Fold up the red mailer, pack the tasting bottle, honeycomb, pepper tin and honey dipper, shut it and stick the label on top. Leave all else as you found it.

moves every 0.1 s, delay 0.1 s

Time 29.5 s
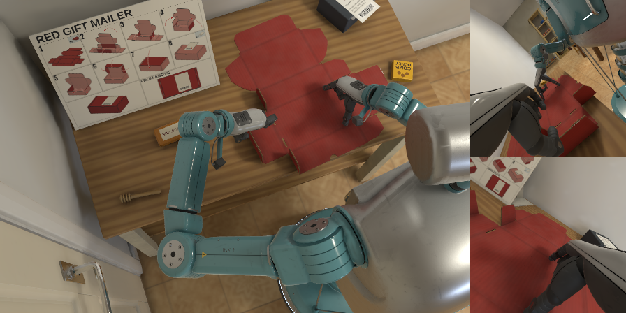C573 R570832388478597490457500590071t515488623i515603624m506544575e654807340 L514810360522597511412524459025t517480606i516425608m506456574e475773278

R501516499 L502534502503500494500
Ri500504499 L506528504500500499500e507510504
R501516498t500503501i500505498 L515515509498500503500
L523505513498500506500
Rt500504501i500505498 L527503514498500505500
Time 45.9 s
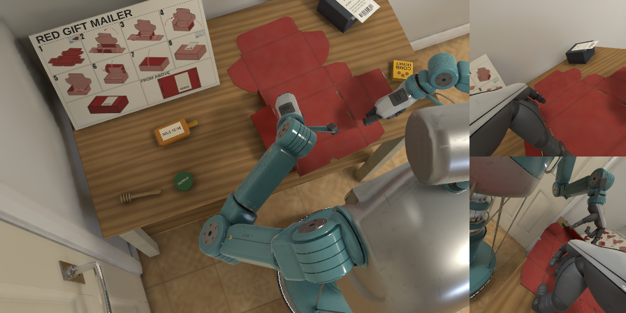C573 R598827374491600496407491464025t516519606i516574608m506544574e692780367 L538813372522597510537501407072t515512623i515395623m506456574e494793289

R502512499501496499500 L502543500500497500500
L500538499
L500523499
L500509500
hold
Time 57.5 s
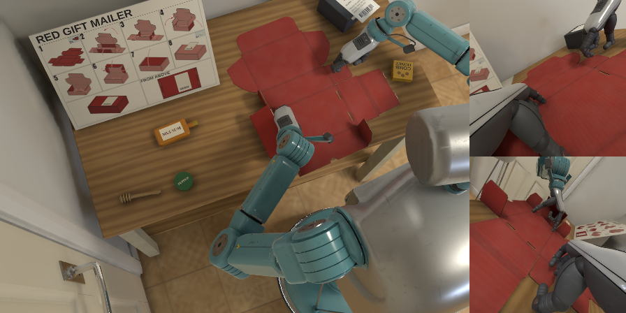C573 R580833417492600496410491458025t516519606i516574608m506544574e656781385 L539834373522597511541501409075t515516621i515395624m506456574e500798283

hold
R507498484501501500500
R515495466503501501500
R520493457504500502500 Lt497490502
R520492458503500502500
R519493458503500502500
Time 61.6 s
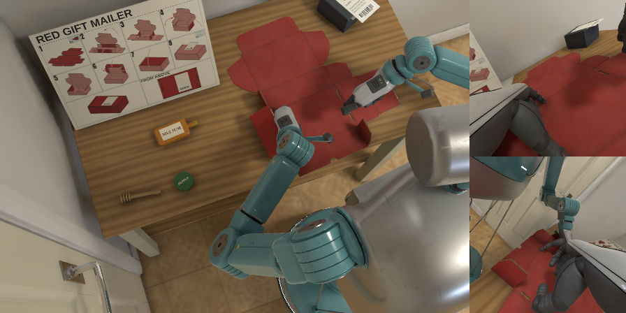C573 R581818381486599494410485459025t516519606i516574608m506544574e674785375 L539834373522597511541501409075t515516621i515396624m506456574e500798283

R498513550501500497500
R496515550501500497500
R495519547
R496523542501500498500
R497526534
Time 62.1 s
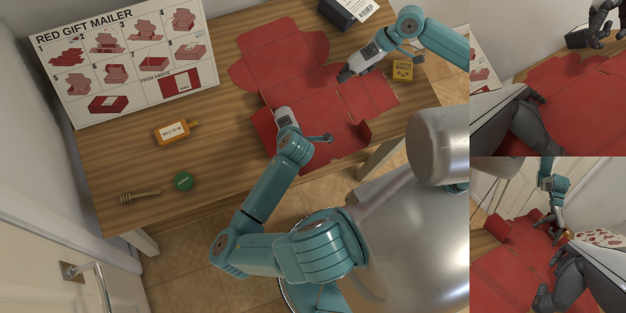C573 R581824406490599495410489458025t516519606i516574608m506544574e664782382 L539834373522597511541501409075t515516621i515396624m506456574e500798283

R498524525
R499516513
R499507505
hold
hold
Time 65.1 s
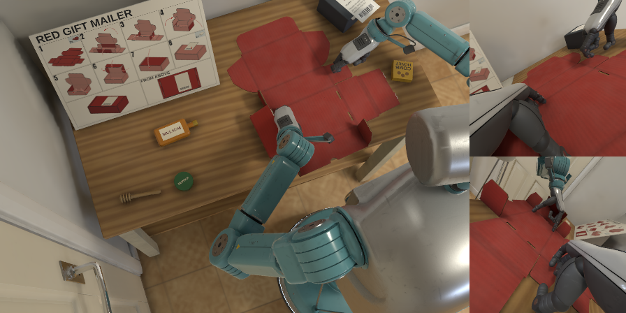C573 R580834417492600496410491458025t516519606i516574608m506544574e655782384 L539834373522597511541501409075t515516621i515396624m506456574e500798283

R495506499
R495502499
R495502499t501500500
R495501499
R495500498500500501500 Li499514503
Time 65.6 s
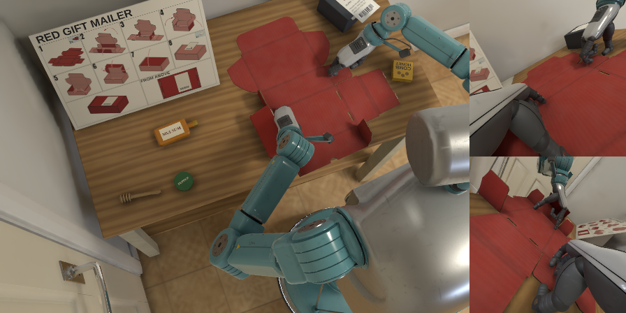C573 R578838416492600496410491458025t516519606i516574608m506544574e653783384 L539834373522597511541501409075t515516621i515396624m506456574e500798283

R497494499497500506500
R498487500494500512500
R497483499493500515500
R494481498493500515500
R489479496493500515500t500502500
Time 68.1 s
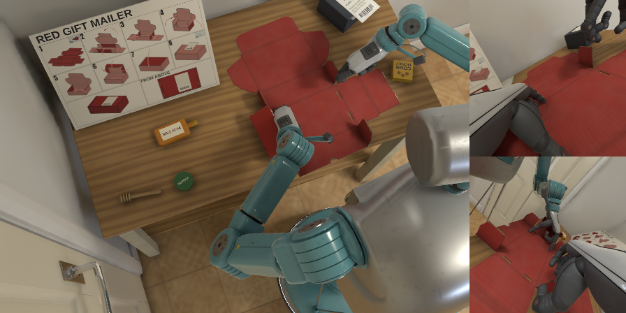C573 R581819402488599495410487459025t516519607i516574608m506544574e668782381 L539834373522597511541501409075t515516621i516396624m506456574e500797283

R550514496500500498500
R546517495500500498500
R540521494500500498500
R530525493
R520526494500500499500
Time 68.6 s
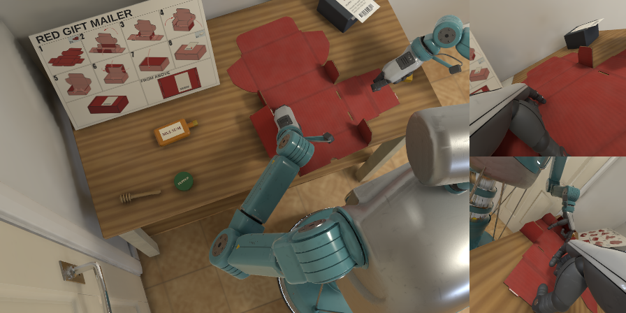C573 R606826399491600496409490459025t516519607i516574608m506544574e688778373 L539834373522597511541501409075t515516621i515396624m506456574e500797283

R509518497 Lt498489502i500515503
R502507499
hold
hold
hold
R499509501
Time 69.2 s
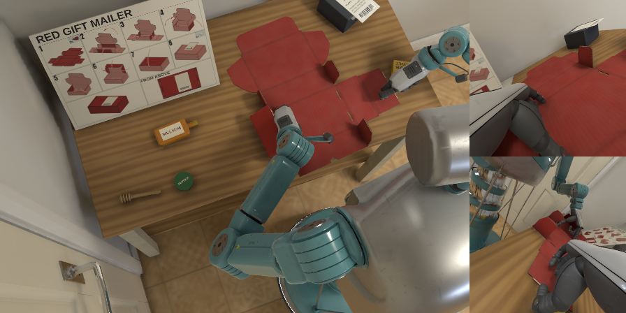C573 R611833397492600497409491459025t516519607i516574608m506544574e692778369 L539834373522597511541501409075t515516621i515395624m506456574e500797283

R498516501
R497514500
R495506499
R495502498t501500500
R494502498
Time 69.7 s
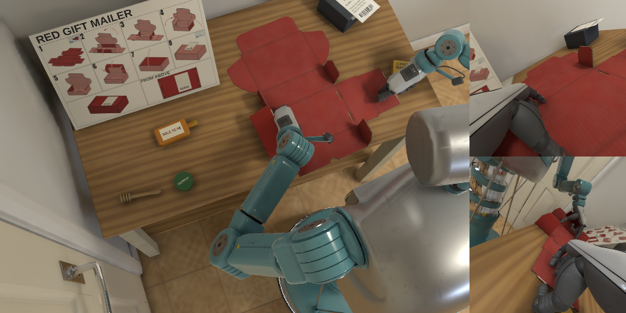C573 R610837396492600497409491459025t516519606i516574608m506544574e690780369 L539834373522597511541501409075t515516621i515395624m506456574e500797283

R494502498
R494501498 Lt498488503
R495498498499499501500
R496494498498499503500t500502500
R496491499498500504500
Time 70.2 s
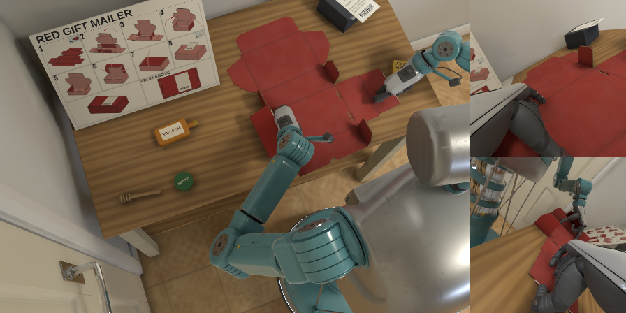C573 R609837396492600497409491459027t517517607i516574608m506544574e689781369 L539834373522597511541501409075t515516621i515396624m506456574e500797283

R496489499498500504500t500503498
R493485497498500504500t500504498 Lt498487503
R490480495498500504500t500504497 Li501514504
R484479493498500503500t500505497
R480480491
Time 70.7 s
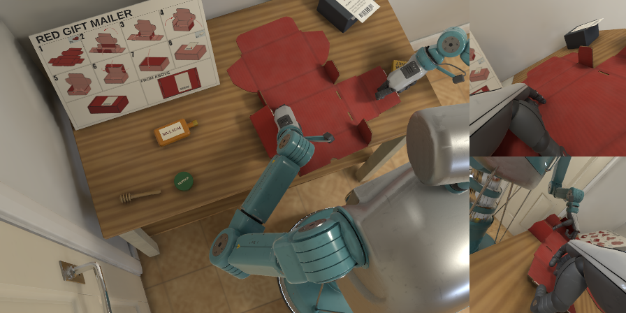C573 R607830395486599494410485459027t517517607i516574608m506544574e691779369 L539834373522597511541501409075t515516621i515396624m506456574e500797283

R475485488t500506498
R472491486500499499500t500506498
R470499486500500497500
R471506487500500496500 Lt498489502
R474512488499500499500t500499501
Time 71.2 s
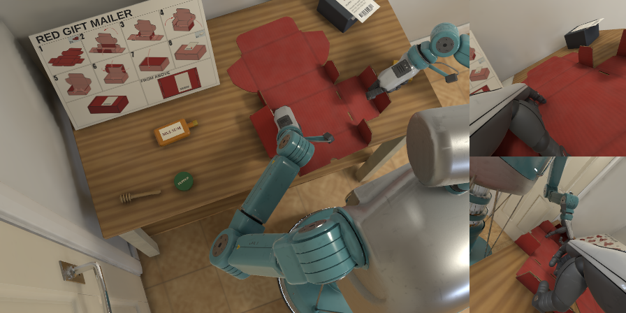C573 R597821391487599495410486459021t518523604i516574608m506544574e686780373 L539834372522597511541501409075t515516621i516396624m506456574e500797283

R477515489498500503500t500496502
R480518491496500508500t499493503 Li499515503
R480516492494500513500
R483519494494500514500t498497502
R488517496495500511500t498498501
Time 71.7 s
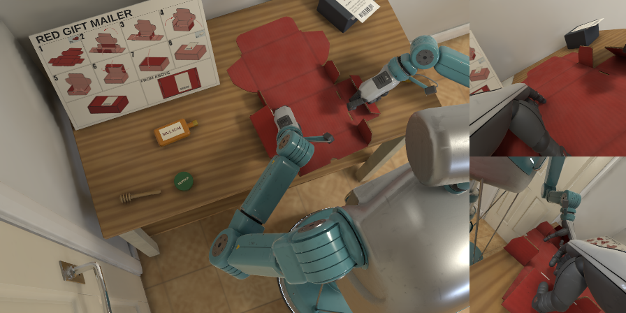C573 R585827385479597491411477459024t517520606i516574608m506544574e678787370 L539834372522597511541501409075t515516621i516396624m506456574e500798283

R502499502499500501500t499498501
R518478510503500493500
R533471516505500490500
R541475519503500492500t501500500
R545485521502500495500
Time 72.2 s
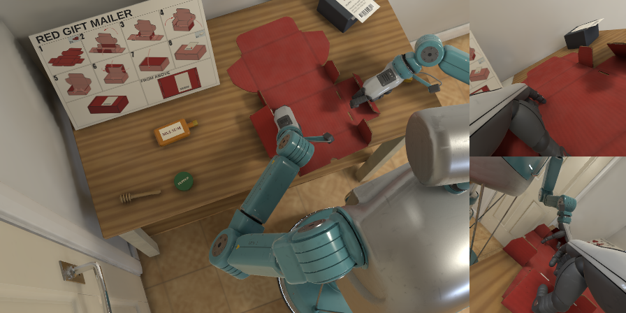C573 R589824387479597491412477459026t516518607i516574608m506544574e682784371 L539834373522597511541501409075t515516621i515396624m506456574e500797283

R547495523t501501500
R547506523500500498500
R544514521t500501500
R530523514
R514528507
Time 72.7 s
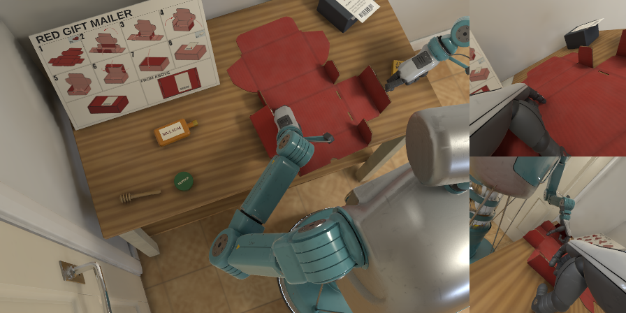C573 R613822398484598493410482459025t517519607i516574608m506544574e695774369 L539834373522597511541501409075t515516621i515396624m506456574e500797283

R494522499500500500500
R479513492
R469506488e486510504
R466505486
R467508486500500499500
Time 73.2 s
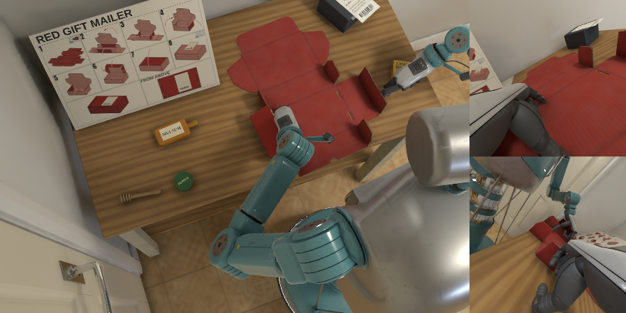C573 R610831396484598493410482459025t517519607i516574608m506544574e692779368 L539834373522597511541501409075t515516621i515396624m506456574e500797283

R470513487
R476514491500500500500
R483514494500500502500i500501500
R488509496
R491505496500500500500 Lt498488503
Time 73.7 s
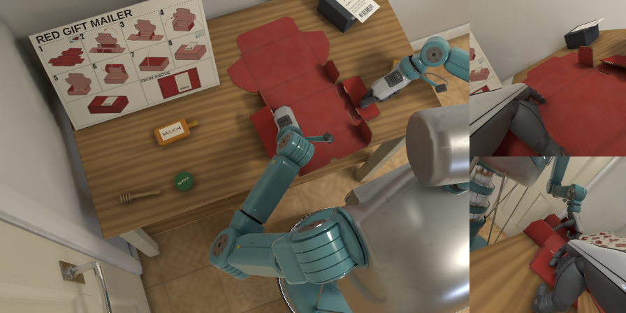C573 R597836390483598493411482459024t516519607i517573607m506544574e684785369 L539834373522597511541501409075t515516621i515396624m506456574e500797283

R492503496i499504502 Li499515503
R493503497500500498500
R495503498i499504502
Ri499504502
hold
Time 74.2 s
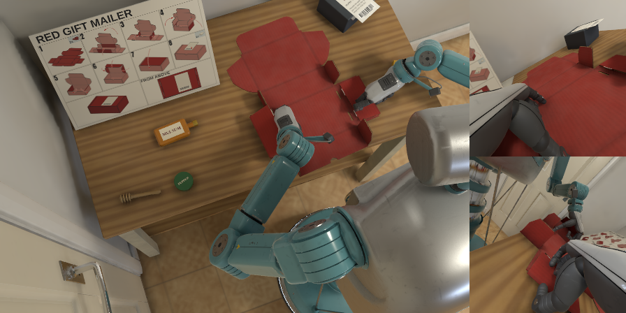C573 R593837389484598493410483459025t516519607i516574607m506544574e681786369 L539834373522597511541501409075t515516621i515396624m506456574e500797283

Li500514503
Lt498488502
R498503499
R497503499t500501499 Lt498489502
R496503498
R495499498502500495500 Lt498490502
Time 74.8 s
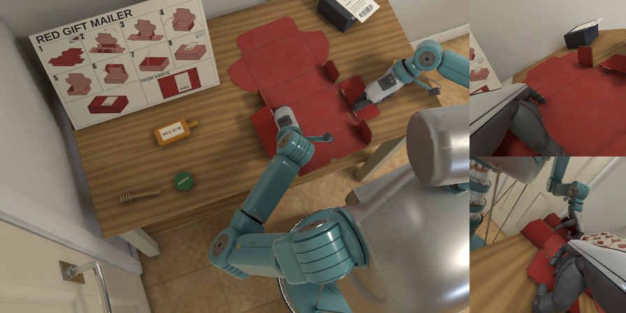C573 R593837389484599493410483459026t516519606i516575608m506544574e681786369 L539834372522597511541501409075t515515621i515395624m506456574e500797283

R495494497504500490500t501501500i500501501
R493485497504500489500t500502500i500499500 Lt498490502
R490479496503500491500t500505499i501496499m500500498
R485475494501500498500t500507498i501493498m500500497
R481475492498500504500
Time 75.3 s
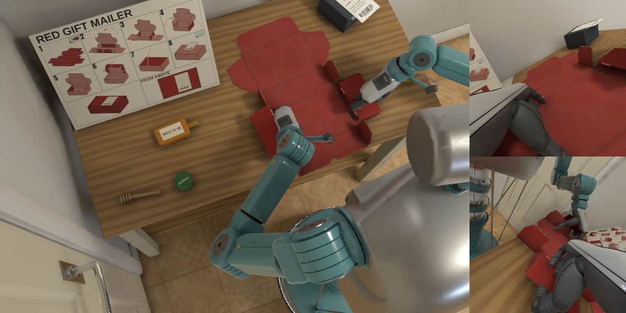C573 R591830388498600499409498459027t516517607i517574608m506544574e678785373 L539834373522597511541501409075t515516621i515395624m506456574e500797283

R476479489496500506500t500506498i500498499m500500497
R472485487497500505500t500504499i500502500m500500497
R471493487498499503500m500500497
R475500489t500501500i500503501m500500497 Li501515503
R495497499499500502500t500499501
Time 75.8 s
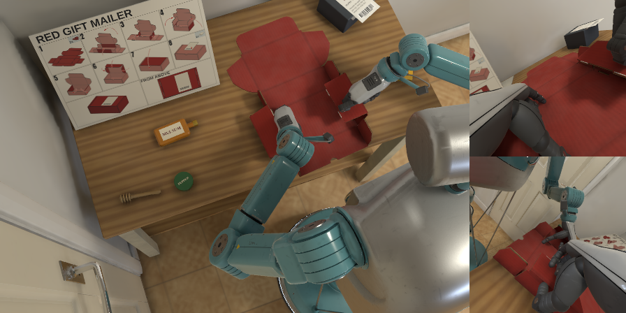C573 R579822382491600496410490458022t516521606i517572606m506544569e672786375 L539834373522597511541501409075t515516621i515395624m506456574e500797283

R517494508m500500501
R531490515t500501500i500499500m500500502
R534485516499500501500t500501500i499501501m500500503 Lt497489502
R532478516t500499500m500500505
R529472514499500501500t500499500m500500505 L501513497i499515503
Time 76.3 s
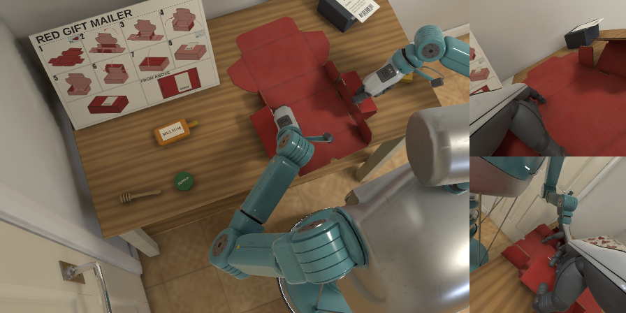C573 R590816387489599495410488459023t516521606i517573607m506544570e679782375 L539834373522597511541501409075t515516621i516395624m506456574e500797283

R525471513i500501500 L501497498
R522474511499500501500 L501480498e496497506
R514483507 L500477499e495496506
Lt501503501i500493499e497497503
R501500500 Lt502506501i500486498
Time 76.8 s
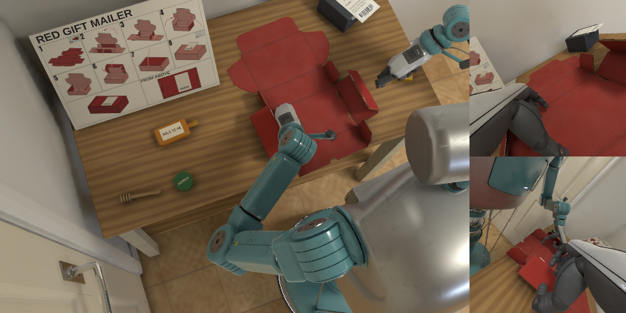C573 R600804392487599494410486459024t516520606i516574608m506544574e689774376 L539828372522597510541501409058t513506623i515410627m506456574e499797284

Li500486498
hold
Lt501501500
hold
hold
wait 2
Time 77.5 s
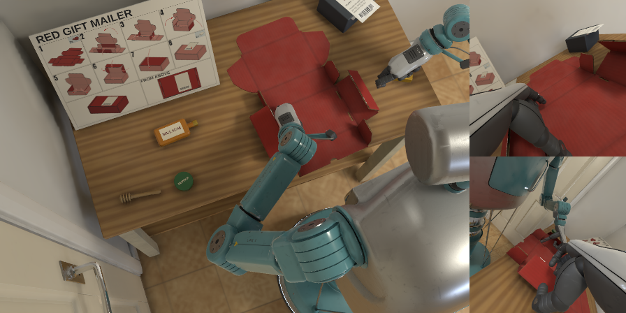C573 R600804392487599494410486459024t516520606i516574608m506544574e689773376 L539828372522597511541501409071t515512623i515396624m506456574e498796284

L500501500
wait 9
Rt500498503i499503504
Rt502492512i498512513
Rt500481517i498523516
Rt499473513i500525511
Rt500476506i501515505
Rt499487501
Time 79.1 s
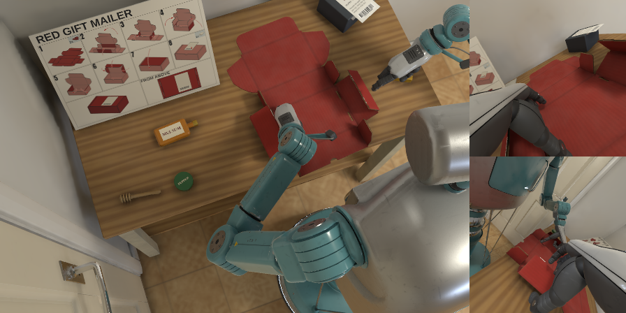C573 R600804392487599494410486459053t517502623i514597624m506544574e689773376 L539828372522597510541501409071t515512623i515396624m506456574e499796284

Rt499495500i501504500
Rt498498499i500503499
hold
hold
Rt500499500
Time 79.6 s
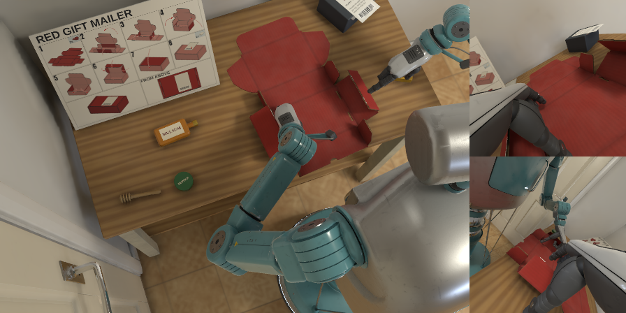C573 R600804392487599494410486459070t515488623i515604624m506544574e689773376 L539828372522597510541501409071t515512623i515396624m506456574e499796284

hold
hold
hold
Rt500503501i500497501 L501497505500505502500t500496501i500503501
R498500498t500508502i500491501 L502494511500510504500t500491501i500509501
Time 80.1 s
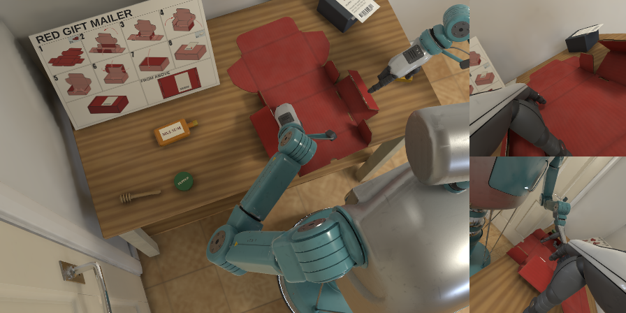C573 R600804392487599494410486459071t515487623i515603625m506544574e689773376 L539828372522597510541501409071t515512623i515396624m506456574e499796284

R490499491502500501500t500511502i500487501 L503491517500515505500t500487501i500513501
R479498482505500502500t500511501i500489500 L504489519500517506500t500487501
R470497474507500502500t500511500i500491500 L504489520501518507500
R464497469507500503500t500509499i500490499 L504489520501519507500i500506499
R461498467507500503500t500509500i500490500 L503489520500519507500t500498498i500510500
